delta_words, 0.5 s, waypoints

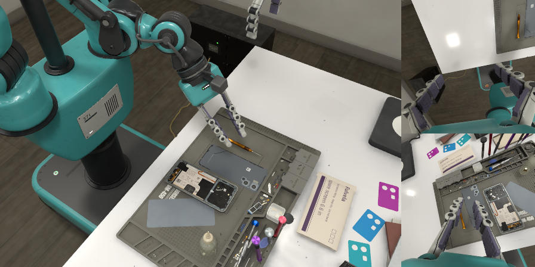R 65 589 469, 48 82 -31, -83 32 -45, 26. L 156 503 756, 0 100 0, -54 0 -84, 116. Camera 704, -1 78 62, 100 1 0

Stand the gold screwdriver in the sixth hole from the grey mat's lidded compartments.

R left 21 down 70 away 82 tipnear 26 ccw 26 tipleft 2 L right 0 tipaway 0
